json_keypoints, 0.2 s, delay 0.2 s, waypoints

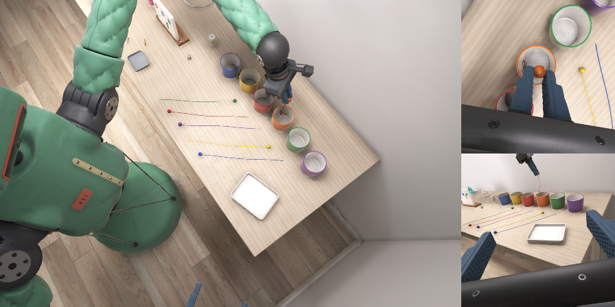R 635 -153 1025, 5 100 -7, 100 -4 4, 110. L 655 455 984, 37 -3 -93, -23 -97 -6, 12. Camera 628 -24 1781, -10 29 -95, 95 31 -1
{"right": {"points": [629.8, -272.7, 1033.4, 570.6, -150.2, 1022.4, 700.4, -156.0, 1027.2]}, "left": {"points": [610.0, 458.2, 1095.3, 650.9, 438.9, 983.0, 658.4, 470.3, 985.0]}}

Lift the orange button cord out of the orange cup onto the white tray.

{"right": {"points": [630.2, -272.8, 1033.1, 570.9, -150.3, 1022.2, 700.7, -156.1, 1027.0]}, "left": {"points": [589.1, 450.9, 1182.8, 652.3, 444.2, 1080.6, 654.5, 464.0, 1082.6]}}
